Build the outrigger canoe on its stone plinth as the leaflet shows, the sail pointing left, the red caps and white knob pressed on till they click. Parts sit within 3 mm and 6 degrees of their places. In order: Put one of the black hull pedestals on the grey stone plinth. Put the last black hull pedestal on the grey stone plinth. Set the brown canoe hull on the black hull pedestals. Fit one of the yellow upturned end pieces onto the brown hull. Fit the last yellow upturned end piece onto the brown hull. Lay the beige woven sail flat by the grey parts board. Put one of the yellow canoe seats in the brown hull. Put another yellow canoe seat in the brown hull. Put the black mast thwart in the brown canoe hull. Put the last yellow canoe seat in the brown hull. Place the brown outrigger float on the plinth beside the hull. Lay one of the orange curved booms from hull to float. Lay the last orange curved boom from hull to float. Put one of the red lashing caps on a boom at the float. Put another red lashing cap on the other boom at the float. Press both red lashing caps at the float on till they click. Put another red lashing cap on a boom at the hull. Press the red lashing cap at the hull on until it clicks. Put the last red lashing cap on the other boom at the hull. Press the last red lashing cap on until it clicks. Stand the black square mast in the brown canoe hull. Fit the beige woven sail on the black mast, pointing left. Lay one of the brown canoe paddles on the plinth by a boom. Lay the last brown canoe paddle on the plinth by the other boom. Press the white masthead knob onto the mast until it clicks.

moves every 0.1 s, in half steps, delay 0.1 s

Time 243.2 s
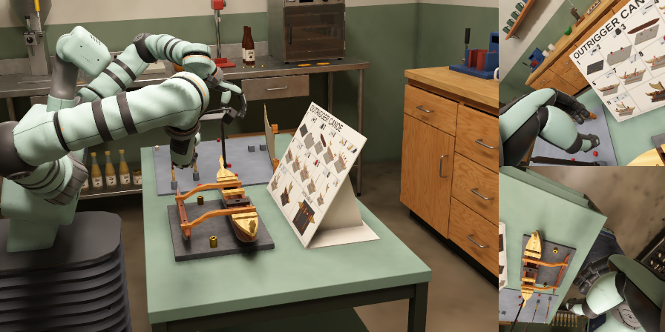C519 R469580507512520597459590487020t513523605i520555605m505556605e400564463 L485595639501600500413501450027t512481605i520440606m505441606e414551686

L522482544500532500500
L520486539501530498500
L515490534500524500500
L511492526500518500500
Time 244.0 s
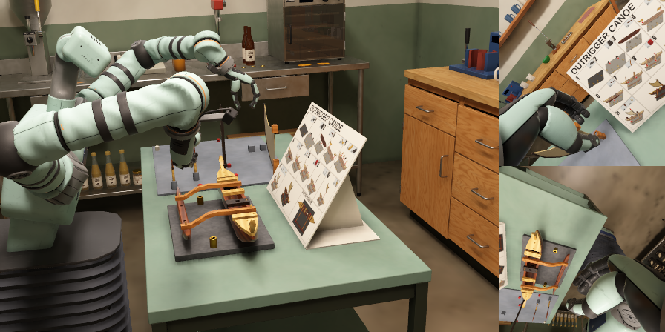C519 R469580507512520597459590487020t513523605i520555605m505556605e400564463 L491591651501600500402501480027t512481605i520440606m505441606e410556694

L498496501
hold
L498498501
L497498497496500501500
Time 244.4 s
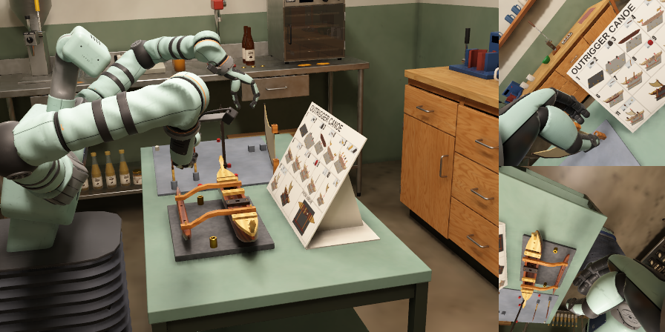C519 R469580507512520597459590487020t513523605i520555605m505556605e400564463 L491591651501600500402501480027t512481605i520440606m505441606e410556694

L494498486485500500500
L493496469473500500500e503508503
L491490452459500505500e501506502
L488482436444500506500e501506504
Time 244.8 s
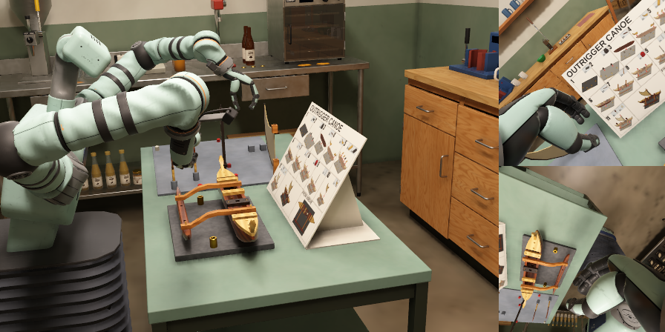C519 R469580508512520597459590487020t513523605i520555605m505556605e400564463 L491591645500599485402497480027t513481605i520440606m505441606e410557695

L483468422429496508500e497510510
L481450415415492513500e499514510
L481428415403490517500e499514510
L485402425396486522500e497512512
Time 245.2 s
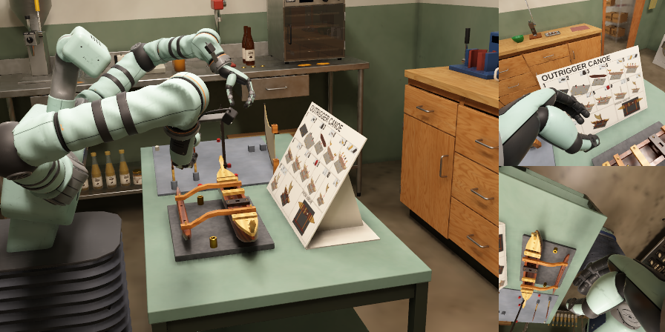C519 R469580507512520597459590487020t513523605i520555605m505556605e400564463 L487580623495569428404476483027t513481605i520440606m505441606e409559697

L488380442387480529500e496514513
L494366465381478536500e496516513
L504360495381478542500e496518513
L515364525383476545500e496518513
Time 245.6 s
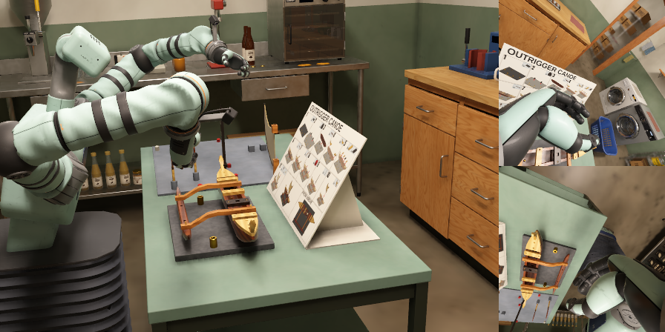C519 R469580507512520597459590487020t513523605i520555605m505556605e400564463 L487554613501501400414449499027t513481605i520440606m505441606e408560699

L525378549386476548500e496518513
L528398567394480550500e497516512
L530422575405482547500
L529446577416484544500
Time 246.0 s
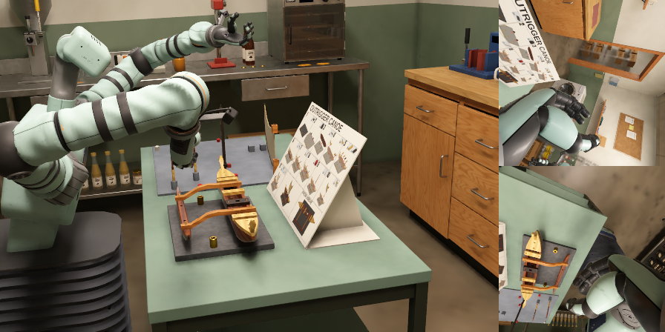C519 R469580508512520597459590487020t513523605i520555605m505556605e400564463 L495526628533429438435435540027t513481605i520440606m505441606e406563702

L527464572426486539500
L520480558443488531500
L515490542460492524500
L507494527475496514500
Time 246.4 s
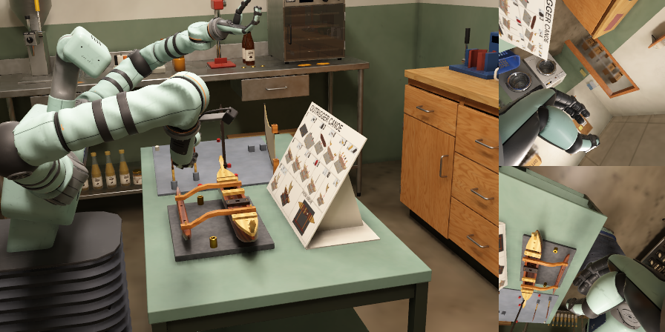C519 R469580508512520597459590487020t513523605i520555605m505556605e400564463 L500521641554420474445443561027t513481605i520440606m505441606e404564703

L500494513488498505500
hold
L498498501
hold
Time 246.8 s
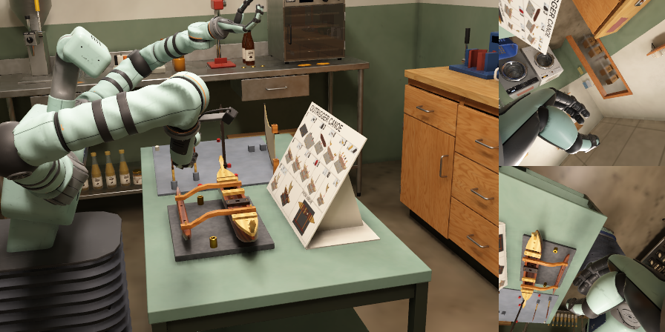C519 R469580508512520597459590487020t513523605i520555605m505556605e400564463 L501520643557420481447446565027t513481605i520440606m505441606e404565703

hold
L497498503498500501500
L499500510490498507500
L504504522477498516500e501506502
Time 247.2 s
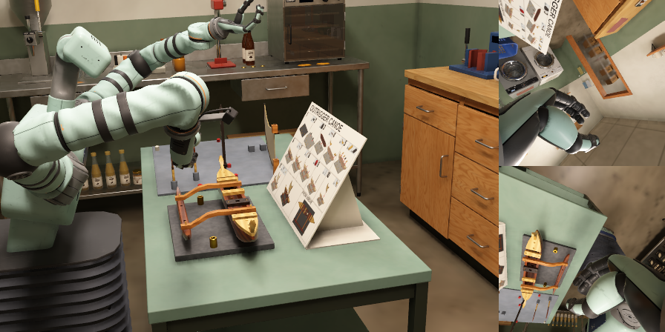C519 R469580508512520597459590487020t513523605i520555605m505556605e400564463 L502521644558421483447447566027t513481605i520440606m505441606e404565704

L509512534463498527500e503512505
L514526546450496535500
L516542553439494545500
L515560556429492556500
